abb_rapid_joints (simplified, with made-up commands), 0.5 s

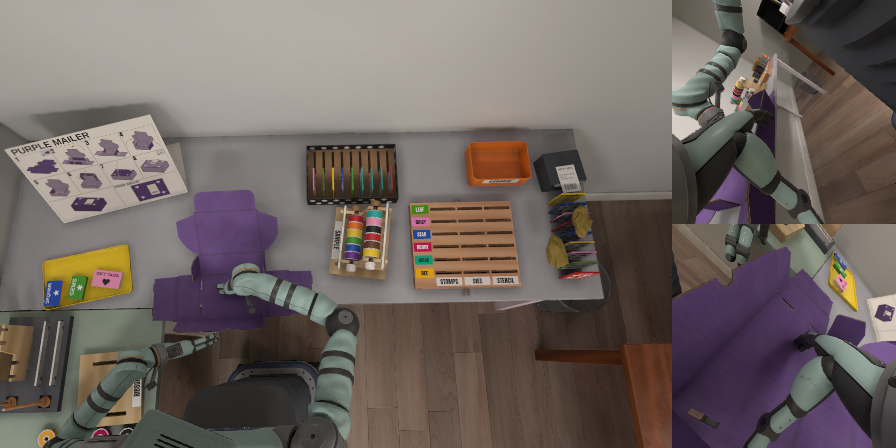R joints 66 27 -62 88 93 -84 8, 455 16 818, -4 -25 -97, 10 96 -25, 81, tips 13 -30 90, 18 110 89, 3 109 91. L joints -4 48 -18 138 76 -64 -21, 303 154 821, 25 -14 -96, -24 95 -21, 81, tips 13 31 89, 18 -110 90, 3 -110 91. Torso joints 230. Base. Camera 276 -283 2206, 27 0 -96, -3 -100 -1
T_ROB_R: MoveAbsJ [65.9,26.6,-61.7,87.9,93.4,-83.6,7.7], v10, fine, tool0;
T_ROB_R: g_MoveTo 80.6;
T_ROB_R: Set_thumb [12.9,-30.3,90.0];
T_ROB_R: Set_index [17.9,110.0,89.2];
T_ROB_R: Set_middle [3.5,108.9,91.0];
T_ROB_L: MoveAbsJ [-4.0,47.9,-18.0,138.2,75.9,-64.4,-21.5], v10, fine, tool0;
T_ROB_L: g_MoveTo 80.6;
T_ROB_L: Set_thumb [12.6,31.2,88.7];
T_ROB_L: Set_index [17.9,-110.4,89.7];
T_ROB_L: Set_middle [3.5,-110.4,90.9];
Set_torso [230.2];
Set_base [0.0,0.0,0.0];

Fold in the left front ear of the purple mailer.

T_ROB_R: MoveAbsJ [75.0,21.2,-69.2,84.0,98.1,-96.3,35.9], v80, fine, tool0;
T_ROB_R: Set_thumb [12.7,-30.7,88.8];
T_ROB_R: Set_index [17.9,110.1,89.1];
T_ROB_R: Set_middle [3.5,103.4,96.4];
T_ROB_L: MoveAbsJ [6.4,46.9,-19.2,133.2,79.7,-68.3,-17.2], v100, fine, tool0;
T_ROB_L: Set_thumb [12.6,31.0,88.7];
T_ROB_L: Set_index [17.9,-110.4,89.8];
T_ROB_L: Set_middle [3.5,-110.4,90.8];
